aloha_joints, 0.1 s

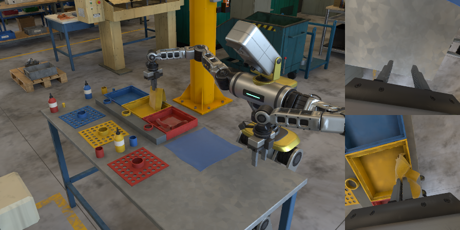R joints 61 115 -67 78 -78 89 -124, 183 -678 138, 0 0 -100, -100 0 0, 4. L joints 120 58 -110 133 -75 84 -19, 313 199 133, 0 0 -100, -100 1 0, 50. Torso joints 375. Base. Camera 1218 782 904, -55 -69 -47, -77 64 -4
[2.089, 1.015, -1.925, 2.322, -1.308, 1.458, -0.333, 0.45, 1.071, 2.011, -1.172, 1.370, -1.357, 1.557, -2.167, 0.03, 0.375, 0.000, 0.000, 0.000]

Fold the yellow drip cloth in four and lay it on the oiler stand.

[2.089, 1.014, -1.925, 2.322, -1.308, 1.458, -0.333, 0.45, 1.057, 1.962, -1.181, 1.348, -1.368, 1.528, -2.146, 0.05, 0.375, 0.000, 0.000, 0.000]
